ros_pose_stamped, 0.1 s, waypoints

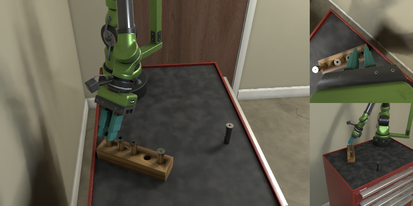R 191 -249 82, 5 -48 -88, -99 -11 0, 20. Camera 662 -618 651, -50 60 -62, 77 64 0
pose: {position: {x: 0.1905, y: -0.2485, z: 0.0818}, orientation: {x: 0.721, y: -0.647, z: 0.185, w: 0.166}}
gripper: {position: 0.0202}

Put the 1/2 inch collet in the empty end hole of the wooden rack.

pose: {position: {x: 0.1907, y: -0.2488, z: 0.0808}, orientation: {x: 0.721, y: -0.647, z: 0.184, w: 0.166}}
gripper: {position: 0.0302}
